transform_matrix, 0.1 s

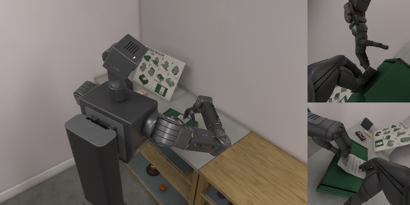R 542 -87 93, -9 -8 -99, 43 90 -11, 81, tips 12 -11 103, 18 88 105, 3 89 106, -10 90 102, -24 88 86. L 495 -20 89, 79 -4 -61, -60 14 -79, 0, tips 13 -34 104, 17 -43 104, 4 -42 105, -11 -36 101, -23 -40 92. Base. Camera -497 -552 1053, 66 46 -59, 57 -82 0
right matrix: -0.900 0.425 -0.092 0.542 0.432 0.899 -0.075 -0.087 0.051 -0.108 -0.993 0.093; gripper: 0.081; thumb: 0.012 -0.011 0.103; index: 0.018 0.088 0.105; middle: 0.003 0.089 0.106; ring: -0.010 0.090 0.102; little: -0.024 0.088 0.086
left matrix: -0.118 -0.601 0.791 0.495 -0.989 0.145 -0.038 -0.020 -0.092 -0.786 -0.611 0.089; gripper: 0.000; thumb: 0.013 -0.034 0.104; index: 0.017 -0.043 0.104; middle: 0.004 -0.042 0.105; ring: -0.011 -0.036 0.101; little: -0.023 -0.040 0.092
base: 0.000 0.000 0.000

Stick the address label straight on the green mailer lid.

right matrix: -0.900 0.426 -0.090 0.541 0.433 0.899 -0.073 -0.078 0.050 -0.105 -0.993 0.082; thumb: 0.012 -0.011 0.104; index: 0.018 0.089 0.105
left matrix: -0.117 -0.601 0.790 0.496 -0.989 0.145 -0.037 -0.019 -0.092 -0.786 -0.612 0.089; thumb: 0.014 -0.047 0.099; index: 0.017 -0.036 0.101; middle: 0.004 -0.037 0.103; ring: -0.010 -0.034 0.100
